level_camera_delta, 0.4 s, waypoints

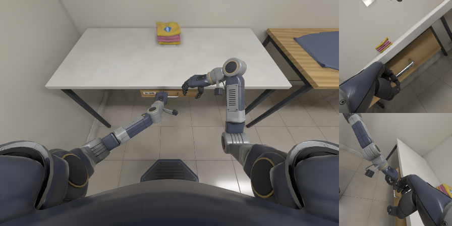R 116 482 389, -8 100 3, -93 -9 34, 47, tips 15 16 125, 21 78 125, 4 78 125, -12 78 121, -28 80 110. L -26 636 472, 9 88 46, -15 47 -87, 0, tips 14 -37 123, 19 -48 123, 7 -44 68, -10 -42 60, -22 -41 54. Base. Head 0 60. Camera 1346, 0 87 50, 100 0 0

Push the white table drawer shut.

R501500500500501500502t500498500i500502500m500503500r500503500l500503500 L499501500499500501500t501498500i500494502m500500500r500500500l501501500 B500500500 E500499
